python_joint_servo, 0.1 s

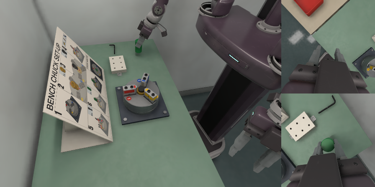R joints 35 2 80 92 -1 -17 1, 324 -372 89, 32 -22 -92, -57 -82 0, 39. L joints 30 3 31 129 -12 -2 12, 337 347 230, 30 17 -94, 49 -87 0, 48. Torso joints 811. Base. Camera 633 372 624, -26 -58 -77, -93 37 4
right.servo_j([0.610, 0.041, 1.395, 1.598, -0.011, -0.297, 0.011])
right.gripper.move(0.039)
left.servo_j([0.528, 0.045, 0.538, 2.244, -0.216, -0.043, 0.204])
left.gripper.move(0.048)
torso.move(0.811)
base.move(0.000, 0.000, 0.000)

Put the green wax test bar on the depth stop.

right.servo_j([0.515, -0.104, 1.332, 1.734, -0.015, -0.225, 0.014])
right.gripper.move(0.032)
left.servo_j([0.528, 0.047, 0.537, 2.245, -0.217, -0.044, 0.205])
